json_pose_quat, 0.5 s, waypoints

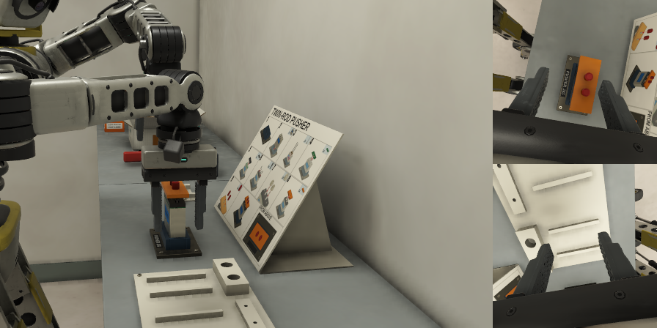R 322 -349 143, 0 0 -100, -100 1 0, 54. L 320 -82 239, 0 53 -85, 100 0 0, 60. Base. Camera 193 -1206 436, 26 94 -22, 97 -26 3
{"right": {"position": [0.322, -0.349, 0.143], "rotation": [0.001, -0.705, 0.709, 0.000], "gripper": 0.054}, "left": {"position": [0.320, -0.082, 0.239], "rotation": [0.195, -0.680, -0.679, -0.195], "gripper": 0.060}, "base": [0.000, 0.000, 0.000]}

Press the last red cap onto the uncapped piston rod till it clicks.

{"done": true}
